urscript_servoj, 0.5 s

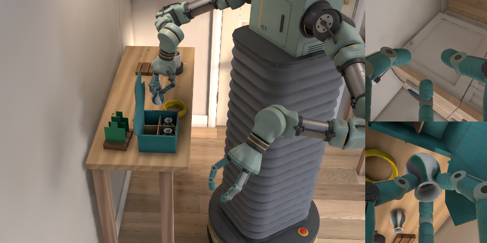R joints 55 40 -66 120 105 -135 155, 451 -214 167, 18 -14 -97, 78 -59 23, 24, tips 0 -19 146, 19 11 146, -17 10 146. L joints 30 64 -38 115 57 -77 72, 549 410 209, 68 9 -73, -73 -6 -69, 40, tips 0 28 146, 24 -14 146, -24 -14 146. Torso joints 484. Base. Camera 1021 1075 1042, -37 -71 -59, -89 46 0
servoj([0.9604, 0.7045, -1.1446, 2.0900, 1.8250, -2.3582, 2.7114]) # right
rq_move(212) # right
set_thumb([0.000, -0.019, 0.146]) # right
set_index([0.019, 0.011, 0.146]) # right
set_middle([-0.017, 0.010, 0.146]) # right
servoj([0.5303, 1.1211, -0.6586, 2.0013, 0.9943, -1.3521, 1.2538]) # left
rq_move(183) # left
set_thumb([0.000, 0.028, 0.146]) # left
set_index([0.024, -0.014, 0.146]) # left
set_middle([-0.024, -0.014, 0.146]) # left
set_torso([0.484])
set_base([0.000, 0.000, 0.0000])

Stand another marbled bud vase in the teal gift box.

servoj([0.9622, 0.5102, -1.1038, 1.8510, 1.7299, -2.3459, 2.5045]) # right
rq_move(238) # right
set_thumb([0.000, -0.012, 0.143]) # right
set_index([0.009, 0.005, 0.142]) # right
set_middle([-0.007, 0.005, 0.142]) # right
servoj([0.5302, 1.1231, -0.6579, 2.0059, 0.9952, -1.3540, 1.2565]) # left
set_index([0.025, -0.014, 0.146]) # left
set_middle([-0.025, -0.014, 0.146]) # left
set_base([0.000, 0.000, -0.0001])
